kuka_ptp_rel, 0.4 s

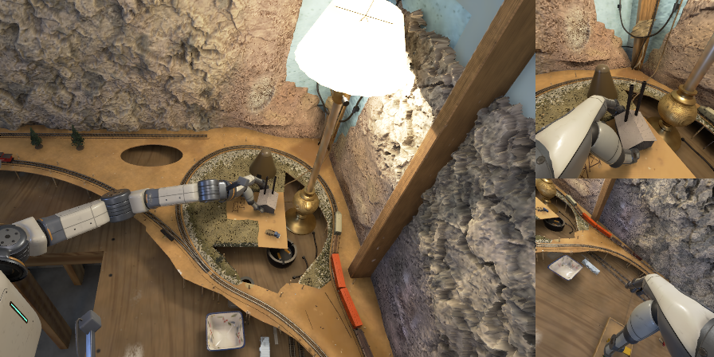R joints 124 50 -74 96 -90 105 -134, 428 -196 207, 0 0 -100, 100 0 0, 96, tips 15 -12 123, 21 106 124, 4 106 125, -13 107 122, -28 104 102. L joints 73 38 -46 56 23 -63 97, 700 385 25, 67 -17 -72, -31 -95 -6, 58, tips 15 -10 125, 24 -84 125, 6 -83 126, -10 -42 56, -22 -42 51. Torso joints 566. Camera 504 -343 949, 18 65 -74, 98 -13 12

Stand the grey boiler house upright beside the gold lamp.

L: PTP_REL {A1 -0.86, A2 0.18, A3 -0.02, A4 0.47, A5 -0.65, A6 0.71, A7 0.77}
L: GRIP(43.8)
